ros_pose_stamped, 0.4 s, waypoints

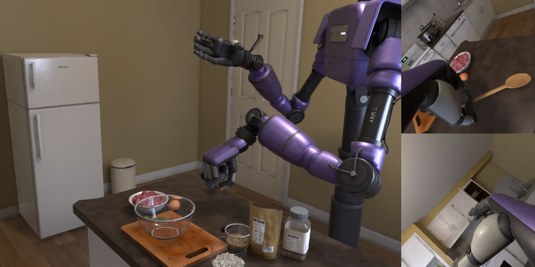R 650 -35 689, 10 98 15, 96 -13 24, 168, tips 26 -19 216, 37 182 218, 7 183 219, -22 184 213, -49 181 180. L 629 247 86, 0 2 -100, -98 -22 -1, 0, tips 29 -66 196, 32 -94 198, 11 -78 115, -17 -74 103, -36 -67 95. Camera 583 1731 702, 8 -97 -25, -100 -9 2
right_pose: {position: {x: 0.6502, y: -0.0347, z: 0.6891}, orientation: {x: -0.426, y: -0.492, z: -0.620, w: 0.438}}
right_gripper: {position: 0.1680}
right_thumb: {thumb_x: 0.0262, thumb_y: -0.0185, thumb_z: 0.2162}
right_index: {index_x: 0.0369, index_y: 0.1823, index_z: 0.2183}
right_middle: {middle_x: 0.0070, middle_y: 0.1831, middle_z: 0.2193}
right_ring: {ring_x: -0.0219, ring_y: 0.1838, ring_z: 0.2128}
right_little: {little_x: -0.0491, little_y: 0.1807, little_z: 0.1800}
left_pose: {position: {x: 0.6289, y: 0.2469, z: 0.0856}, orientation: {x: -0.780, y: 0.626, z: 0.006, w: 0.009}}
left_gripper: {position: 0.0000}
left_thumb: {thumb_x: 0.0291, thumb_y: -0.0660, thumb_z: 0.1959}
left_index: {index_x: 0.0317, index_y: -0.0942, index_z: 0.1979}
left_middle: {middle_x: 0.0114, middle_y: -0.0778, middle_z: 0.1149}
left_ring: {ring_x: -0.0174, ring_y: -0.0736, ring_z: 0.1027}
left_little: {little_x: -0.0361, little_y: -0.0666, little_z: 0.0946}

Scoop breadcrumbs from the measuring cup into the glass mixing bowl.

right_pose: {position: {x: 0.6498, y: -0.0343, z: 0.6890}, orientation: {x: -0.426, y: -0.492, z: -0.620, w: 0.438}}
left_pose: {position: {x: 0.6285, y: 0.3107, z: 0.1281}, orientation: {x: -0.721, y: 0.689, z: 0.051, w: 0.058}}
left_gripper: {position: 0.0003}
left_thumb: {thumb_x: 0.0313, thumb_y: -0.0809, thumb_z: 0.1889}
left_index: {index_x: 0.0342, index_y: -0.0812, index_z: 0.1909}
left_middle: {middle_x: 0.0113, middle_y: -0.0779, middle_z: 0.1148}
left_ring: {ring_x: -0.0178, ring_y: -0.0739, ring_z: 0.1018}
left_little: {little_x: -0.0349, little_y: -0.0669, little_z: 0.0946}
